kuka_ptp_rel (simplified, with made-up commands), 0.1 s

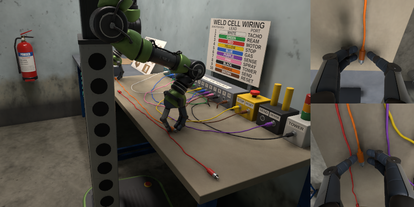R joints -4 -32 101 -5 -109 -7, 148 -224 17, 0 0 -100, 98 19 0, 21, tips 0 -20 145, 12 18 147, -12 19 147. L joints 85 -2 78 -40 -84 -75, 40 560 17, 0 0 -100, -100 -5 0, 21, tips 0 20 145, 12 -19 146, -12 -18 147. Torso joints 814. Base. Camera -177 -981 436, 29 88 -37, 95 -30 2

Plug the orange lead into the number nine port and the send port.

R: PTP_REL {A1 0.08, A2 0.10, A3 -0.30, A4 -0.05, A5 0.20, A6 -0.07}
R: GRIP(21.2)
L: PTP_REL {A1 -0.04, A2 -0.06, A3 -0.01, A4 -0.01, A5 0.03, A6 0.08}
L: GRIP(21.0)
